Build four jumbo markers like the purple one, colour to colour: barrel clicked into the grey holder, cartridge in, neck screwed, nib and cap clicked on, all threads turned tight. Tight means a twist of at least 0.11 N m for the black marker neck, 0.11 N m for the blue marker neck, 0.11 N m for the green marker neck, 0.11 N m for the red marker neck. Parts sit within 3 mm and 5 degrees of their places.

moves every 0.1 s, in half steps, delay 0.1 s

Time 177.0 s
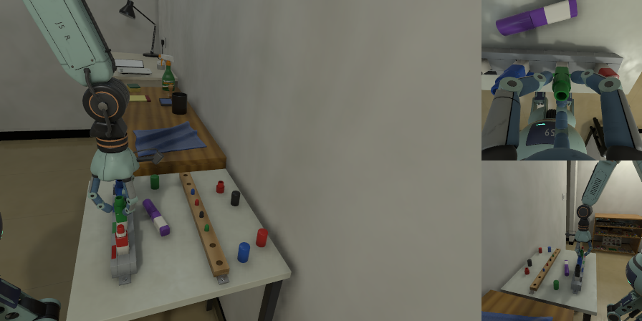C527 R440605381500600500499500400032t500476646i521512647m479512647e400465372

R500500500499384499500i501500500
R500500500499388499500
R500500500500388500500
R500500500500384500500
R500500500499386499500
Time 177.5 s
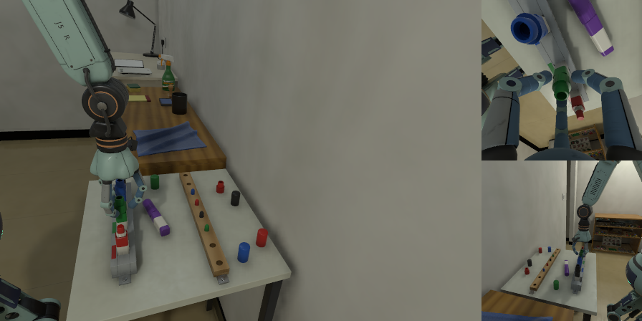C527 R440605381500600500588500453033t500475646i522512647m479512647e400465372

R500500500497386500500
R500500500499386501500
R500500500500386500500
R500500500499386499500
R500500500499386499500
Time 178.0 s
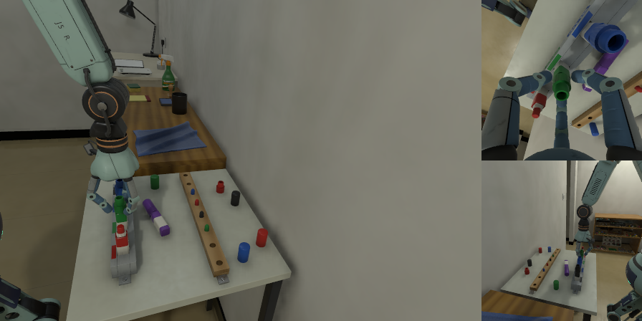C527 R440605381500600501583500556033t500475646i522512647m479512647e400465371

R500500500499386501500
R500500500499386501500
R500500500499386499500
R500500500499384499500
R500500500500386500500
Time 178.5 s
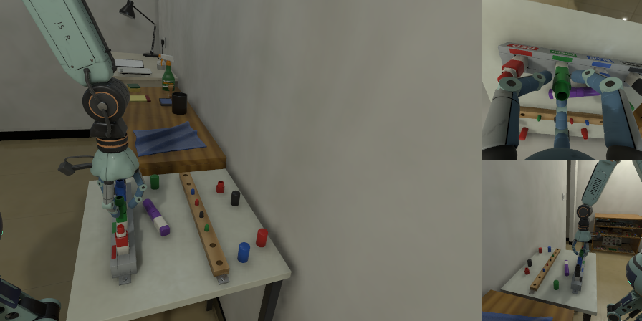C527 R440605381500600500489500599033t500475646i522512647m479512647e400465372

R500500500499388501500
R500500500497404500500
R500500500500422500500
R500500500500456500500
hold
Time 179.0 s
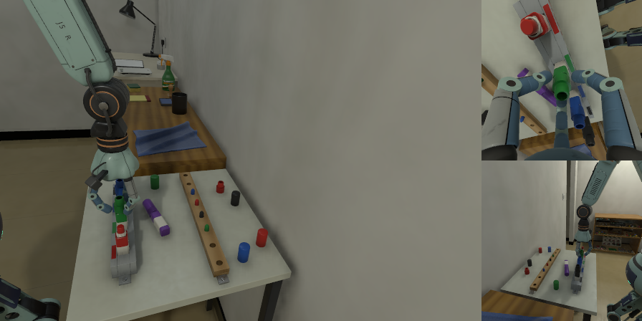C527 R440605381500600500413500549033t500475646i522512647m479512647e400465372

R500500500500498500500
hold
hold
R500500500500502500500t500505500i495498500m504498500
hold
R500500500500502500500t500505500i495498500m504498500
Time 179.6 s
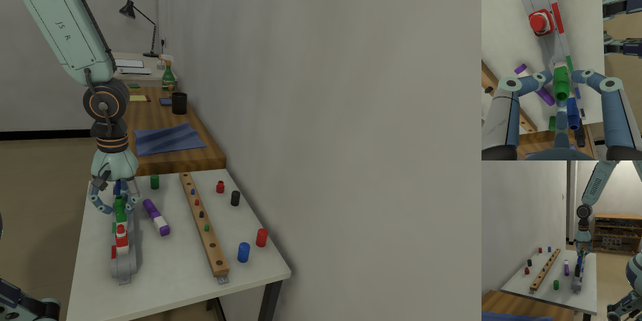C527 R440605381500600500410500543032t500476646i521512647m479512647e400465372

Rt500505500i495497500m504498500
R500500500500502500500t500499500m501500500
R500500500500508500500t500504498i495497497m505497497
R500502500500530500500t500511495i486492492m515491492
R500502500500558500500t500515493i483490490m518489490
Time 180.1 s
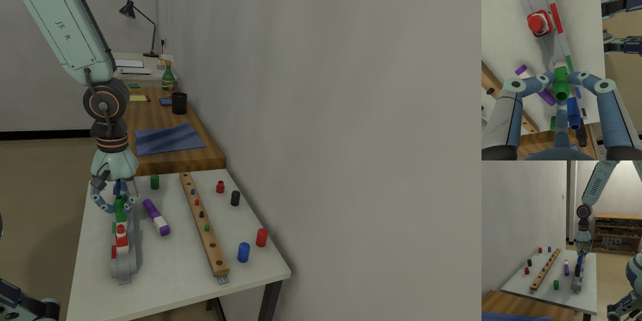C527 R440605381500600500411500547024t500480647i516510647m482510647e400465372

R500500500500586500500
R500500500500604500500t500514493i483490490
R500500500501614499500t500516492i480489488m519489489
R500500500501616499500t500518491i478488486m521487487
R500500500500614500500i477488485m521487486
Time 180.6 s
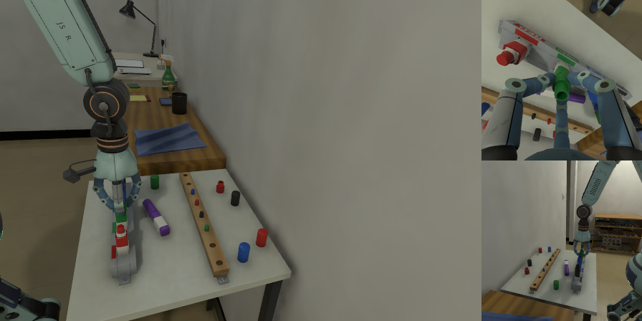C527 R440605381500600500474500597020t500482646i516509646m484509646e400465372

R500500500501616501500
R500500500501614501500i477488486
R500500500500614500500
R500500500500614500500
R500500500500616500500
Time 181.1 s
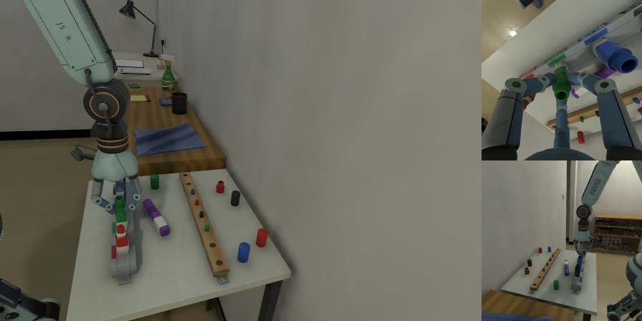C527 R440605381499600500573500568020t500482646i515509646m485509646e401465372

R500500500500614500500
R500500500500614500500
R500500500501614499500
R500500500501614499500
R499500499500612500500
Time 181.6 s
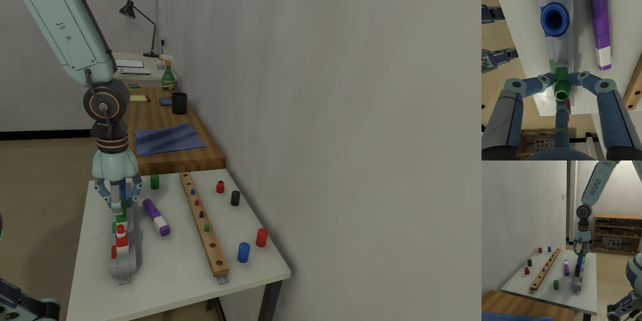C527 R440605381500600500594500465020t500482646i515509646m484509646e401465372

R500500500500606500500
R500500500500574500500
R500500500500542500500
R500500500501540501500
R499500499501552501500
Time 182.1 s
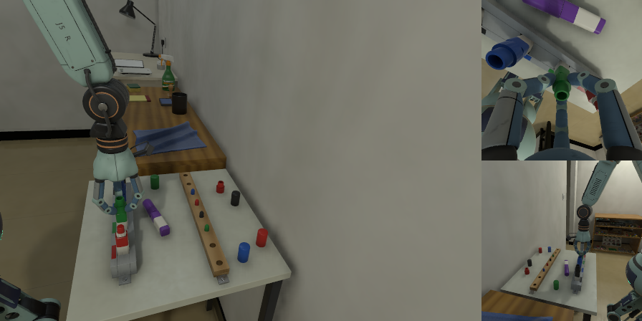C527 R440605381500600500541500409020t500482646i515509646m484509646e401465372

R500500500500558500500
R500500500500558500500
R499500501500558500500t500518490m519486487
R500500500500558500500
R500500500500544500500i475492486m517483488
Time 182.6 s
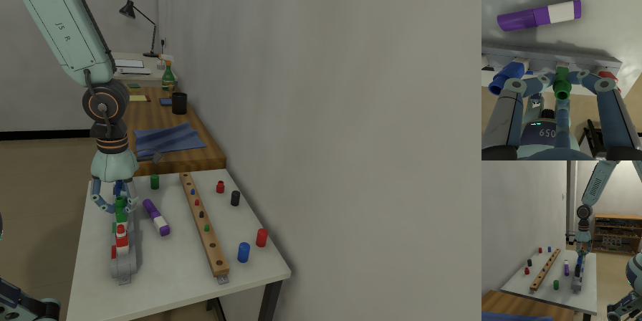C527 R440605381500600500490500401020t500482646i517506646m487511645e401465372

R499500499500528500500
R499500499500522500500i473495486m515480488
R499500499501520501500
R499500499501520501500
R500500500500496500500i472496485m514479487
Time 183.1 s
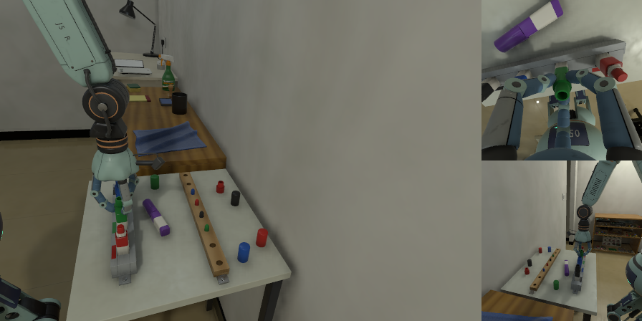C527 R440605381500600500461500408019t500482645i517505646m487512645e401465372

R500500500499486499500
hold
Rt501518491i473496486m515478487
hold
Rt500512495i483495492m512487492
Rt500503499i495499499m503497499
Rt500499500i501501500m499501500
R500498500t500497500i503502500m497501500
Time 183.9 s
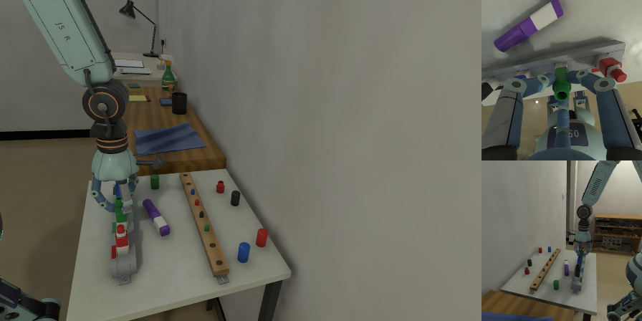C527 R440605381501600500464500407021t500481646i518506646m486512646e401465372

R500492500t500494500i505505500m493502500
R500480500t500492500i506507500m492502500
R501464501500490500500t500495500i504505500m494501500
R504440504500466500500i502503500
R513426515500442500500
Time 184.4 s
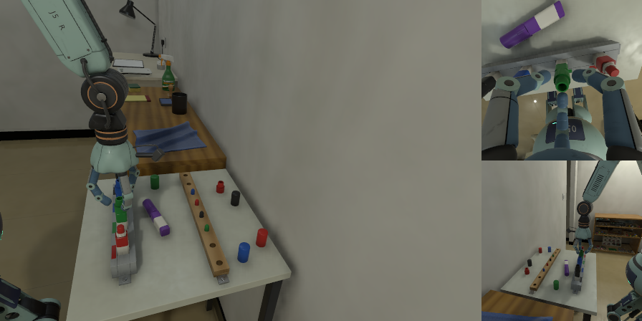C527 R440599381500600500470500405037t500473646i524512646m478514646e397463371

R533434537499426501500
R556454560499416501500m499500500
R570494575499412501500
R574526582500412500500
R574540582500412500500
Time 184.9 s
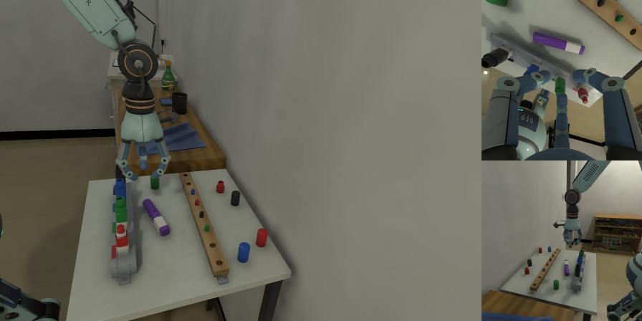C527 R453588396500600500543500410038t500473646i524513646m477514646e394462373

R574542579501412499500
R574542582501412499500
R575542583501412499500
R575542580501412499500
R575544580501412499500
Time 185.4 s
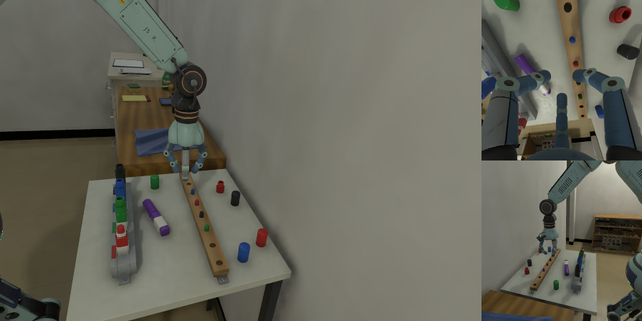C527 R474599418499600500596501472038t500473646i524513646m477514646e413479386

R574546579501412499500
R570544575501416499500
R562542568501424499500
R552538555500436497500
R533530537500456497500
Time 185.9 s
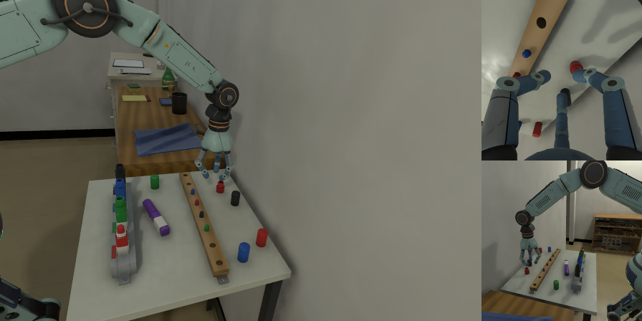C527 R493611438499600500588501548038t500473646i524513646m477514646e427503399

R517520519501474499500
R507512507
R503504500
hold
R500500500
R500508500
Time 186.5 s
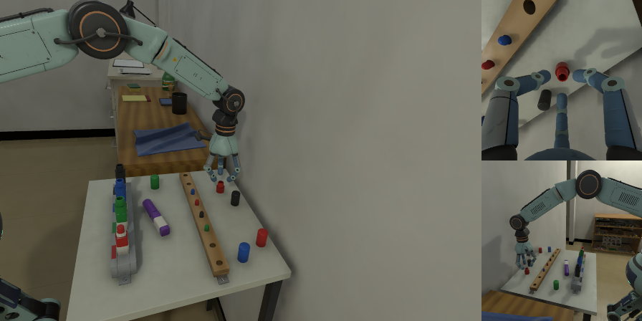C527 R496615442500600500578500562038t500473646i524513646m477514646e430513402

R500530500
R501548501
R501546501
R500536500
R500518500
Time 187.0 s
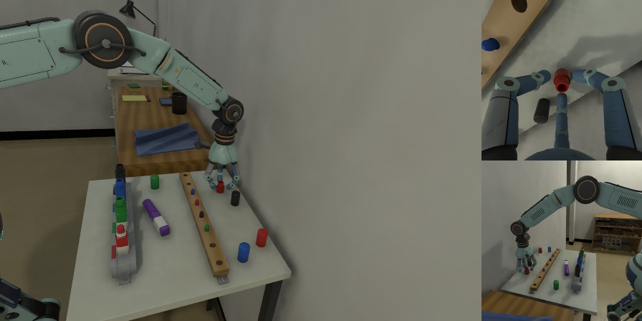C527 R496623442500600500578500562038t500473646i524513646m477514646e431518403

hold
hold
Rt500502500i498500500
Rt500504500i496498500m503498500
hold
Rt500504500i496498500
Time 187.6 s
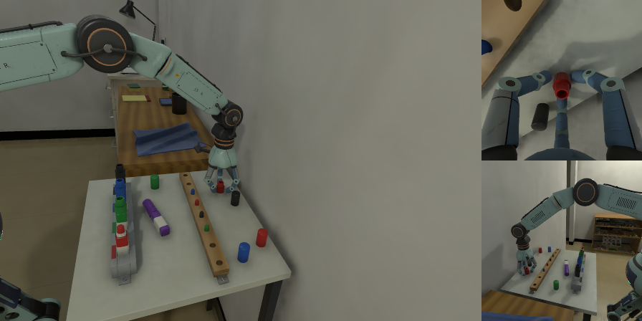C527 R496625442500600500578500562034t500476646i522512646m478513646e432520403

Rt500504500i496498500m503498500
Rt500504500i496498500
Rt500504500i496498500m503498500
Rt500504500i496498500m503498500
Rt500499500i501500500m503498501
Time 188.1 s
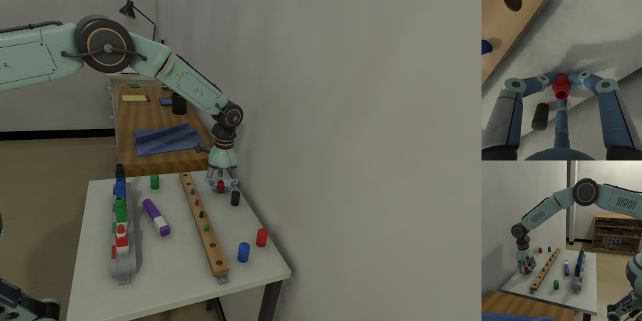C527 R496625442500600500578500562024t500481646i517510647m481511646e432520403

Rt500501500i498498499m501499500
Rt500506497i492495496m506496497
Rt500509496i488493494m509495495
Ri490494495
R500498500m508496496
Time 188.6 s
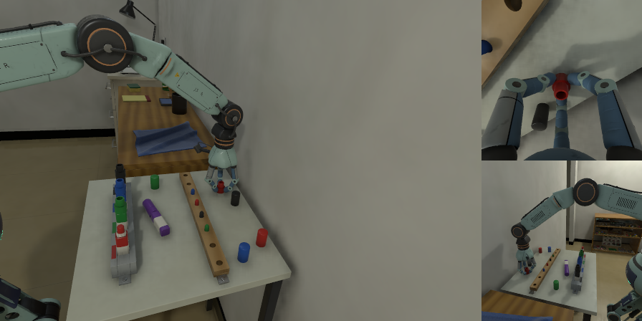C527 R496625442500600500578500562021t500482646i515509646m483510646e432520403

R500496500500498500500t500507497
R497488497500494500500
R493478490500488500500
R482468472500474500500
R469464451500458500500
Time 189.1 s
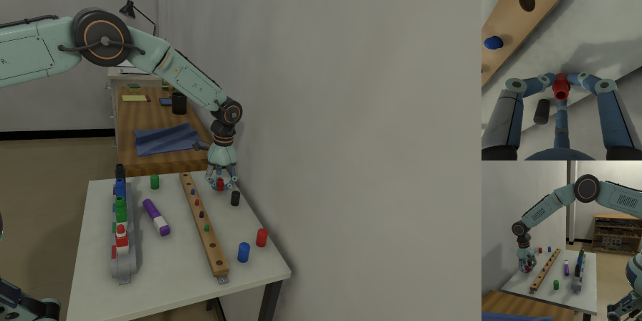C527 R495622441500600500574500568021t500482646i515509646m483510646e431516403

R459458430500444500500
R450454416499434501500t500508497i490493495m509494496
R446456409497430500500t500510496i488493494m511493494
R443458406497428500500i488492494
R443458406499428501500m512493494
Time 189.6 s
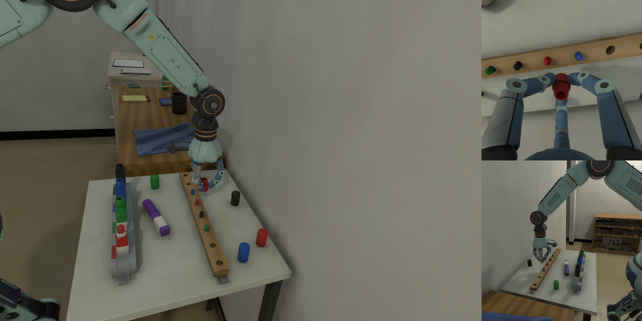C527 R482610419501600500524499597021t500482646i515509646m483510646e424493392

R444460408499428501500
R444462405499426501500
R443464404497428500500
R441466402496428502500
R441466405497426503500
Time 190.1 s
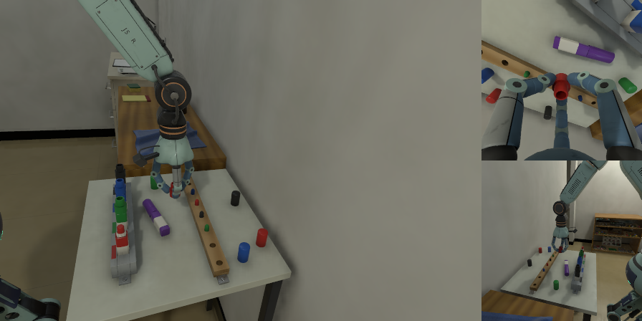C527 R467600394501600501458500591021t500482646i515509646m483510646e411474378

R443470404499426501500
R441476402497428500500
R446486409497434500500
R455498423499442501500
R469512445499456501500
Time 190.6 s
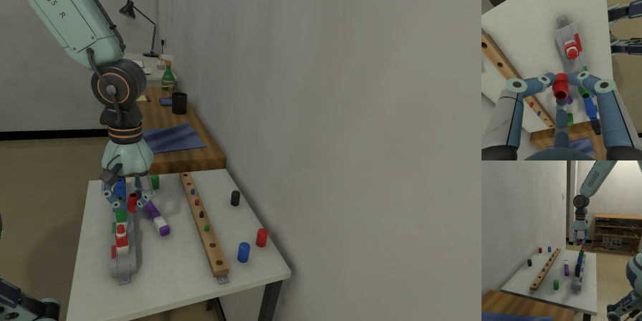C527 R451594368501600501411500546021t500482646i515509646m483510646e398463366

R484522471499472501500
R494518489499484501500t500508497i491494496m508495496
R499506499497494500500t500507497i492494496m507495497
R500500500
hold
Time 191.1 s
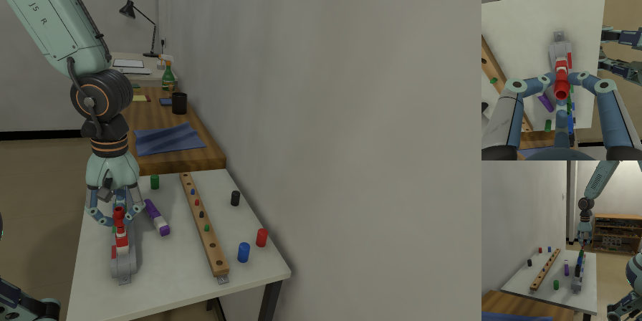C527 R447597363500600500404500528021t500482646i515509646m483510646e398463363

hold
R500504500
R499510499
R500518497
R501526499
R500526500
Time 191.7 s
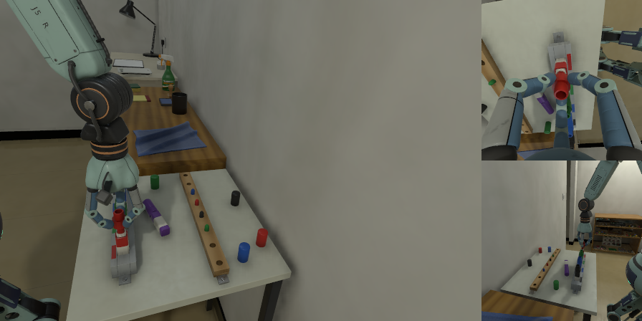C527 R447599362500600500404500528021t500482646i515509646m483510646e399464363

R500518500500502500500
R500510500500522500500
R499504501500552500500
R499502501501582499500t500509496i491493495m510494495
R499502501501606499500t500510495i489493494m511493494
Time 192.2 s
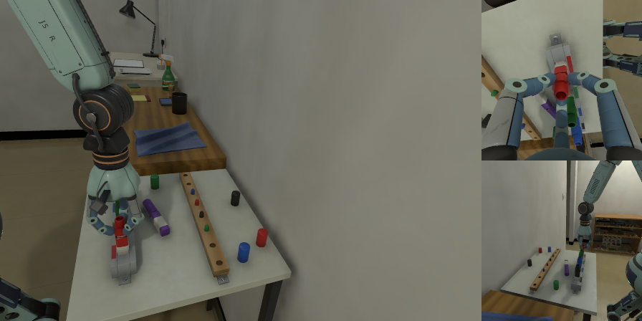C527 R447603362500600500411500545021t500482646i516509646m483510646e403466363

R499502501501614501500t500511495i488493494
R499502501501614501500
R499502501500616500500
R499502501500616500500
R501502501503616500500
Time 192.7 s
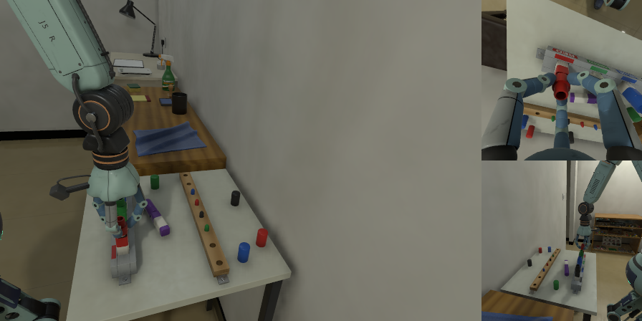C527 R447603363500600500494500600021t500482646i515509646m483510646e403466363

R501502501503614500500
R501502501500616500500
R501502501500616500500
R501502501500616500500
R500502500501616499500
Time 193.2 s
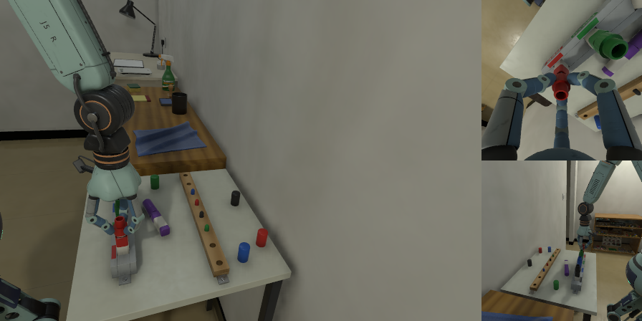C527 R447603363500600500586500551021t500482646i515509646m483510646e403466364

R500502500501616499500
R501502499501614501500
R501502499501616501500m510491494
R501502499501614499500
R500502500501614499500
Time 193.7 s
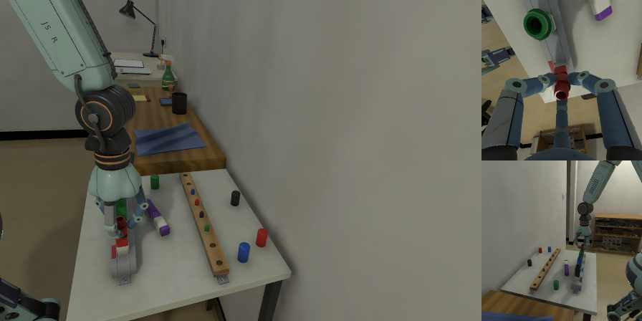C527 R447603363499600500585501447020t500482646i515509646m483510645e403466363

R500502500500616500500
R501502499500618500500
R501502499500616500500
R499502499500614500500
R499502499501616499500
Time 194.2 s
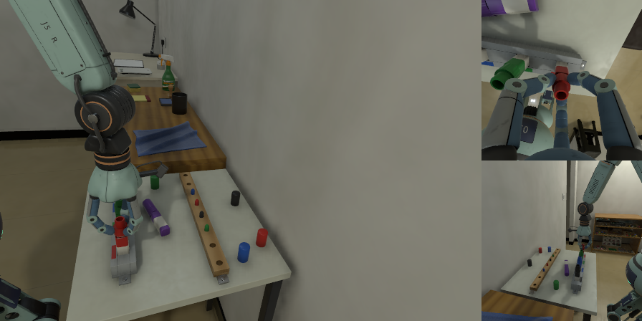C527 R448603363500600500491500400020t500482646i515509646m483509645e403466363

R499502499501616499500
R499502499501616501500
R499502499501604501500
R499502499500584500500
R500502500500554500500
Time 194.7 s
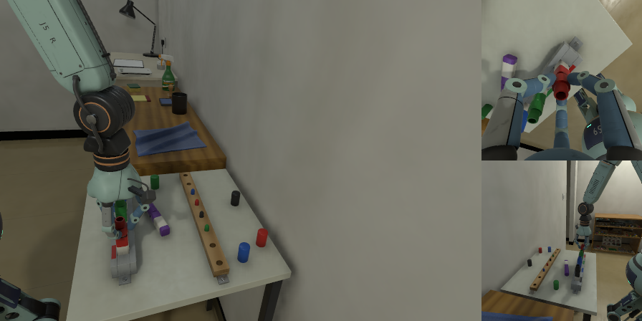C527 R447603362500600500409500458020t500482646i515509646m483509645e403466363

R500502500500524500500
hold
hold
R499502501500494500500t500507497i492495496m507495496
R499502504500484500500t500502499i498499499m502499499
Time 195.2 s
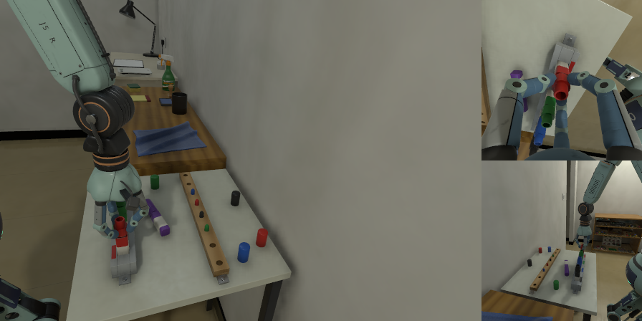C527 R447604362500600500402500482020t500482646i515509646m483509645e403466363

R499502504499460501500t500499500i501501500m499501500
R497502503499432501500t500497500i503501500m497502500
R499502501500408500500t500496500i504502500m496502500
R499500501500392500500m498502500
R500500500500384500500m500500501
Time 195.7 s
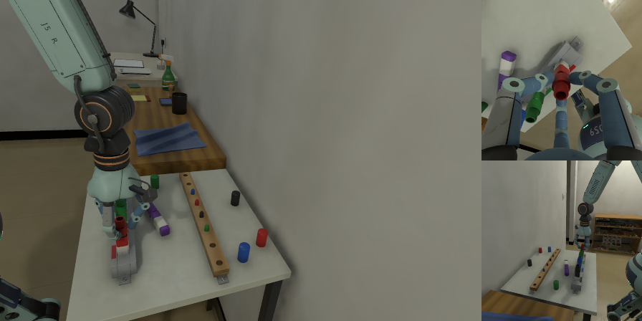C527 R447604363500600500421500438027t500478646i518511646m480511645e403466364

R500500500500382500500t500498500i502501500m500500501
R500500500500384500500m500501500
R500500500500384500500m499501500
R500500500500382500500
R500500500499384501500t500499500i501500500
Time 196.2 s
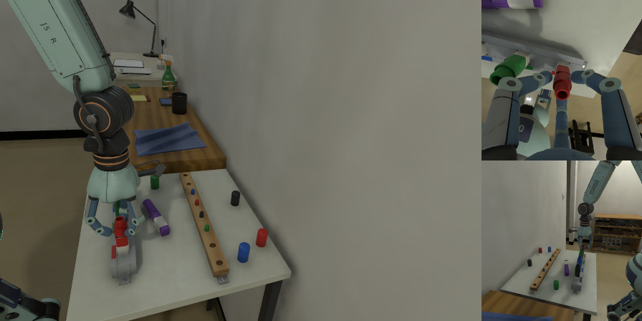C527 R447604363500600500520500402032t500476646i521512646m479512646e403466363

R500500500499384501500
R500500500500386500500
R501500499500384500500
R501500499500384500500
R500500500500384500500
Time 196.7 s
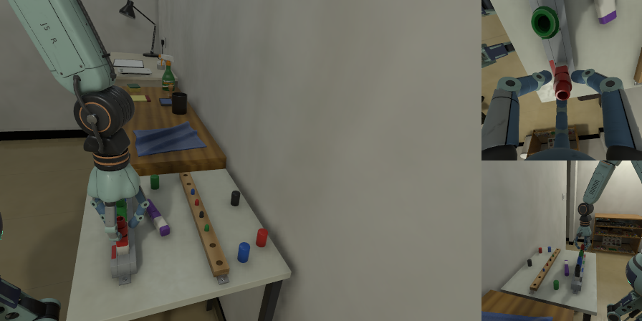C527 R447604363500600500596500473033t500475646i521512646m479512646e403466364

R500500500500384500500
R500500500500382500500
R500500500497384500500
R500500500497384500500
R499500501500386500500
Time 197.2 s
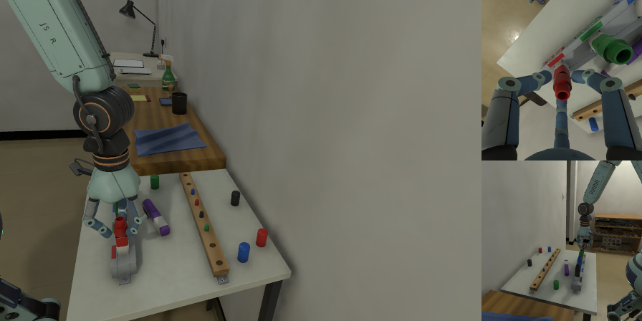C527 R447604363500600500567500574033t500475646i522512646m479512646e403466363

R500500500500400500500
R500500500500422500500
R500500500500456500500
hold
hold
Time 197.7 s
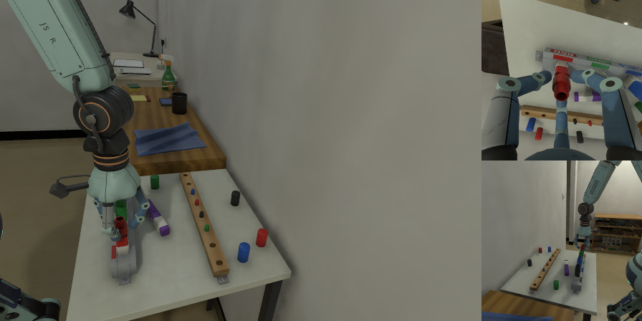C527 R447604363500600500493500600033t500475646i522512646m479512646e403466363

hold
Rt500504500i496498500m503498500
hold
R500500500500502500500t500504500
Rt500504500i496498500m503498500
R500500500500502500500t500504500i496498500m499500500
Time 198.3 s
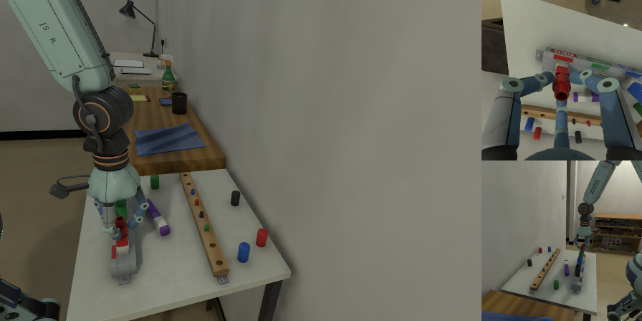C527 R447604363500600500493500600027t500479646i518510646m481511646e403466363

R500500500500506500500t500504500i496498500
R500500500500528500500t500501499i498499499m503499499
R501500501500556500500t500504497i494496496m508496497
R501500501500580500500t500504498i494497497
R500500500500598500500t500505498i493497497m505496498
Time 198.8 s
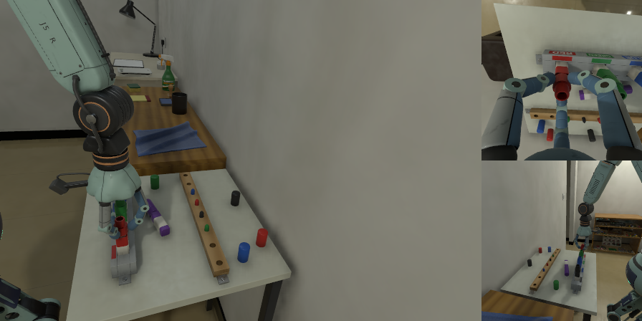C527 R447604363500600500516500599023t500481646i517509646m482510646e403466363

R500500500500606500500t500506498i492497497m506496498
R500500500500606500500t500507497i490496496m507495497
R500500500501606499500t500508497i489496495m508494496
R500500500501610499500t500509496i487495494m509493495
R500500500500610500500t500510495i486494493m511492494
